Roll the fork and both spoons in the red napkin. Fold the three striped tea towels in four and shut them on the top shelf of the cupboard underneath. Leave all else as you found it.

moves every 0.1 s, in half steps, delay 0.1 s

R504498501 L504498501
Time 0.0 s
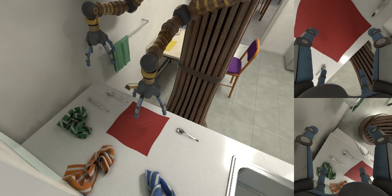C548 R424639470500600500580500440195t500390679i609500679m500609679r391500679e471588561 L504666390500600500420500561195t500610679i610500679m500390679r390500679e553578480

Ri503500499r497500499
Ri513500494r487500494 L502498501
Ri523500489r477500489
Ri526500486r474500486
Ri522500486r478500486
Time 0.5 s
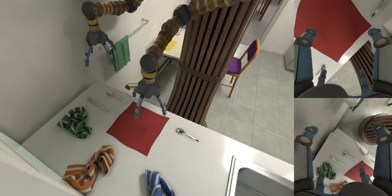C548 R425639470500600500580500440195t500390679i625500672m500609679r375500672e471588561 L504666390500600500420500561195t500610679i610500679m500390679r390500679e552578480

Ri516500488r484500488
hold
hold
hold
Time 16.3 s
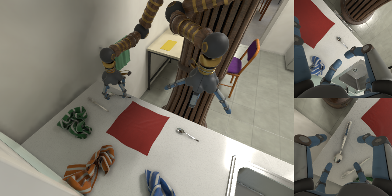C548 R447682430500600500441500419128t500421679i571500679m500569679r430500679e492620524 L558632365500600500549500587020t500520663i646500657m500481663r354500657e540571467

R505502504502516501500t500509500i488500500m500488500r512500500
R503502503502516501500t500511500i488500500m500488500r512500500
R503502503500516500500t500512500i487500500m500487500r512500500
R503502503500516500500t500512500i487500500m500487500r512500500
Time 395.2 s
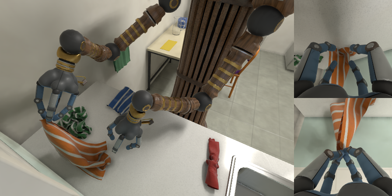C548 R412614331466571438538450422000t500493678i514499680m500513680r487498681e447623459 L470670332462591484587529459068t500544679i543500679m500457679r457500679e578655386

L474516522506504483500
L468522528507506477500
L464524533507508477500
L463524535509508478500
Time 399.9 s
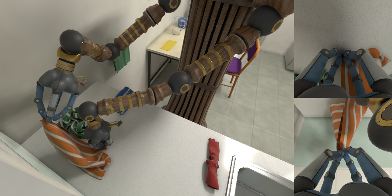C548 R412614331465571438538450422000t500493678i514499680m500513680r487498681e447623459 L442692342500600500587500451012t500516679i517500679m500484679r485500679e540614380

L504504495t500494500i493500499m499508499r506499500
L504504495t500493499i492499498m499503498r507499499
L504506495t500492498i491499498r508499500
Lt500491499i490498500r509500500
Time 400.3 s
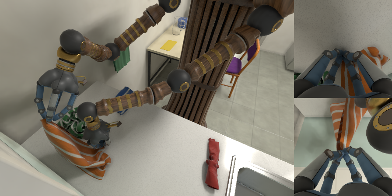C548 R412614331465571438538450422000t500493678i514499680m500513680r487498681e447623459 L441691341500600500587500451005t500511681i514502681m501486681r489500680e539612380

Lt500491499i491498500r509500499
Li490499498m499506497r507501498
Lt500489494i488500494m499510496r511501495
Lt500487493i487501493m499512495r513501494
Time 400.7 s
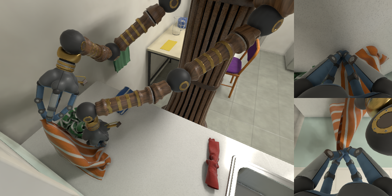C548 R412614331465571438538450422000t500493678i514499680m500513680r487498681e447623459 L441691340500600500587500451006t500510684i510499684m501485680r492499683e538610379

hold
hold
R504498500 L510508502
R506502502 L515498501497500501500t500484492i481501490m499516491r518501491
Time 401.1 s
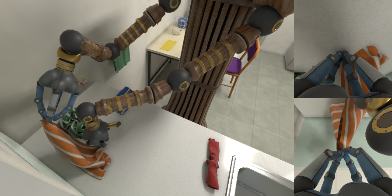C548 R412614331466571438538450422000t500493678i514499680m500513680r487498681e447623459 L441691340500600500587500451004t500510683i510499683m501486681r492499683e538610380

R507506503 L521486502494500504500t500478488i473501485m499523486r527502485
R511506506 L525472501489500506500t500476487i469501482m499526484r531502482
R512506507 L530462501486500508500t500476486i470501481
R512508507 L534462500486500510500i470501481m499525483
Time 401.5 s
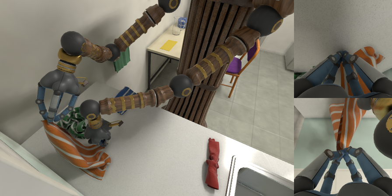C548 R413615331466571438538450422000t500493678i514499680m500513680r487498681e447625460 L443688340497600495587500451002t500509683i509499683m501487680r492498683e544622380

R511510506 L537464497484500509500
R510512508 L538466495484500509500t500495497i496501497m499503499r504502498
R508512507 L538468495485500507500t500497496i497501496r502502496
R509510505 L536472495485500507500
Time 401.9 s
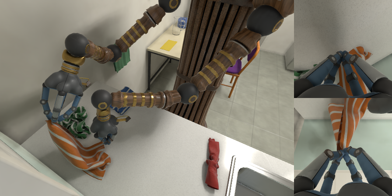C548 R415618333466570438538450422000t500493678i514499680m500513680r487498681e449627461 L450680339490598483587501451003t500510683i509499683m501487680r492498683e555635382

R509508504 L532476495487500506500t500494496i495501496
R509506504 L525480497492500503500t500493496i492501495m500507496r507501495
R507504503 L518484498495500502500t500493496
L511492498m500507496r507501496
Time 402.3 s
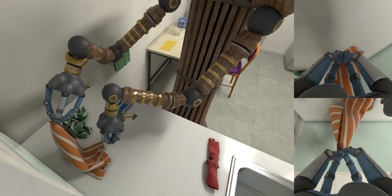C548 R415620334465570438538450422000t500493678i514499680m500513680r487498681e450629463 L456676338486596475587500451005t500511682i511499682m500486681r490499681e562642383

L506498500m500507496r508501495
Lt500493496i491500495m500508496r508500495
hold
hold
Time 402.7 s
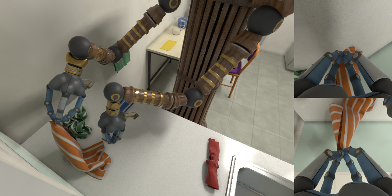C548 R416621334466571438538450422000t500493678i514499680m500513680r487498681e450630463 L457674337485595473587500451004t500510681i510499681m500487680r490499681e563643383

Li492500495
hold
R504498501
Lt500494497r507500496
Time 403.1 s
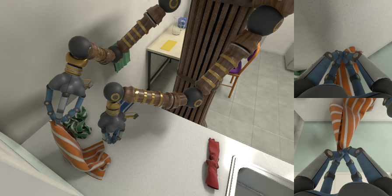C548 R416620334466571438538450422000t500493678i514499680m500513680r487498681e450630463 L457674337485595473587500451004t500510681i510499681m500486680r490498680e563643383

Lt500494496m501507496
Lt500495496i492500496
hold
R511502504 L517494496497502501500i493499496r507499496
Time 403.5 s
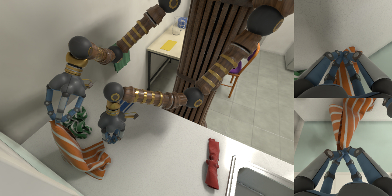C548 R416621334466571438538450422000t500493678i514499680m500513680r487498681e450630463 L457674337485595473587500451004t500510680i510499680m501486680r490498680e563643383

R522510509 L536488490494506500500r506499496
R532516512 L553482484489512500500m500507496
R537518514 L561480480485516501500
R543522516 L566478478483518500500
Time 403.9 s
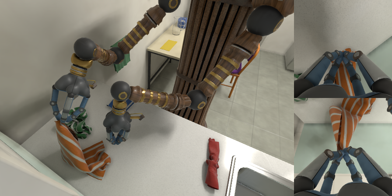C548 R419623335466570438538450422000t500493678i514499680m500513680r487498681e452633464 L463672335484594470585498447005t500510680i510499680m501486680r490498680e568647383

R545524517 L571478478484518498500t500495497i493500496
R543528516 L573478477484518498500
R543528516 L573478477484518498500m500507496
R545526517 L574478475484518498500
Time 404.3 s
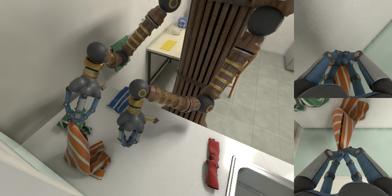C548 R429629339465570438538450422000t500493678i514499680m500513680r487498681e457640467 L480667329478589460575489435005t500510679i510499680m501486680r490498680e581655383

R545526517 L573480477484518498500i494499496
R543526516501502498500e521524512 L575482477484516498500m500506497r506500497
R543526516501504496500 L575486477487514495500
R543526516501504496500 L575488477488514493500t500496498
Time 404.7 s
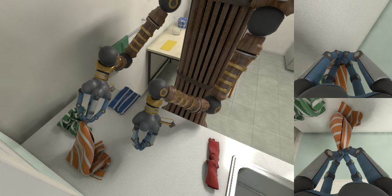C548 R438635343465571438536449422000t500493678i514499680m500513680r487498681e463646470 L496662324473584453566480427005t500510679i511498680m501486680r490498680e593663387

R546528515500504496500 L576488475488514493500r505500497
R546526515500504496500 L576490475488514493500i494500497
R546526515501504496500 L577490478488514493500t500496497
R544526515501504496500 L577488478488514493500
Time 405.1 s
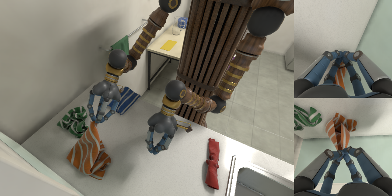C548 R447641347466572439533448421000t500493678i514499680m500513680r487498681e470652473 L512660319472581449556470422005t500511679i511499680m501486680r490498680e603667391

R543528516500506494500 L575488477488514493500
R543528516500506494500 L573490477488514493500
R541526516500504496500 L572490478488514493500
R537522514501504496500 L565490482488514493500
